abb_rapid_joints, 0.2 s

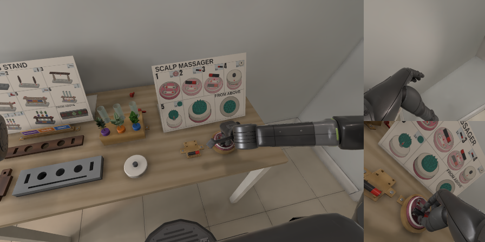R joints 64 61 -102 117 18 -64 81, 410 -285 45, 0 -17 -99, 100 -3 1, 2, tips 16 34 124, 16 57 126, 6 45 63, -10 43 56, -22 41 51. L joints 76 20 -20 85 90 -60 72, 525 34 679, -22 -97 6, -98 22 -5, 96, tips 15 12 123, 21 -106 124, 4 -106 125, -13 -107 122, -28 -104 102. Torso joints 354. Base. Head -12 51. Camera 70 -17 661, 61 -14 -78, -22 -98 0
T_ROB_R: MoveAbsJ [63.7,60.9,-102.0,116.9,17.5,-64.1,81.4], vmax, fine, tool0;
T_ROB_R: g_MoveTo 2.5;
T_ROB_R: Set_thumb [15.5,33.6,124.4];
T_ROB_R: Set_index [15.9,56.8,125.8];
T_ROB_R: Set_middle [6.3,45.4,63.1];
T_ROB_R: Set_ring [-10.1,43.1,55.9];
T_ROB_R: Set_little [-22.0,41.4,51.0];
T_ROB_L: MoveAbsJ [76.1,19.9,-20.2,84.9,89.8,-59.6,71.5], vmax, fine, tool0;
T_ROB_L: g_MoveTo 96.0;
T_ROB_L: Set_thumb [15.0,12.0,123.1];
T_ROB_L: Set_index [21.1,-105.6,124.2];
T_ROB_L: Set_middle [4.0,-106.2,125.3];
T_ROB_L: Set_ring [-12.6,-106.9,121.5];
T_ROB_L: Set_little [-28.1,-104.4,102.2];
Set_torso [354.5];
Set_base [0.0,0.0,0.0];
Set_head [-12.4,50.7];

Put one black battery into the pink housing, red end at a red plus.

T_ROB_R: MoveAbsJ [62.9,63.3,-101.1,116.1,18.5,-57.8,82.1], vmax, fine, tool0;
T_ROB_R: g_MoveTo 0.0;
T_ROB_R: Set_thumb [17.5,45.7,121.0];
T_ROB_R: Set_index [17.5,45.7,121.7];
T_ROB_R: Set_middle [6.3,45.4,63.0];
T_ROB_R: Set_ring [-10.2,43.3,55.8];
T_ROB_R: Set_little [-21.6,41.5,50.9];
Set_base [-0.2,0.1,0.0];
